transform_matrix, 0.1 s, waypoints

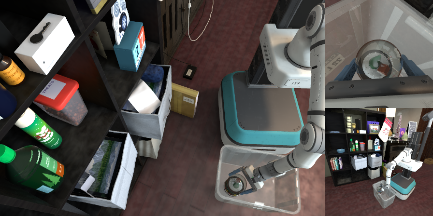R 469 -188 178, 20 -67 -72, -81 -52 26, 99. Camera 736 -510 1438, -49 -7 -87, -6 100 -5
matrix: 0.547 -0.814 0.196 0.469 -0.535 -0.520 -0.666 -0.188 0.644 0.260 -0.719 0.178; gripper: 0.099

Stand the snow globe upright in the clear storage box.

matrix: 0.548 -0.811 0.203 0.469 -0.531 -0.525 -0.665 -0.188 0.646 0.257 -0.719 0.180; gripper: 0.083
